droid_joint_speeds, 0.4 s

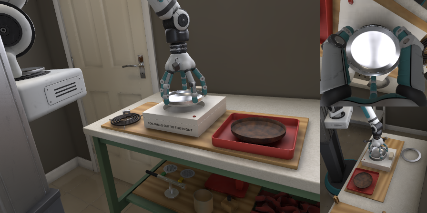R joints 38 30 113 0 37 -82, 443 -298 982, 0 0 -100, 72 70 0, 145, tips 0 -81 148, 76 -25 148, 47 64 148, -47 64 148, -77 -25 148. Torso joints 782. Base. Camera -338 -517 1211, 88 35 -31, 33 -94 -12

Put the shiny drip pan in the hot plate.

[-0.02, 0.13, -0.04, -0.05, -0.04, 0.06, 0.18, 0.000, 0.000, 0.000, 0.000, 0.000, 0.000, 0.000, 0.000, 0.000, 0.000, 0.000, 0.000, 0.000, 0.000, 0.000, 0.000, 0.000, 0.000, 0.000]
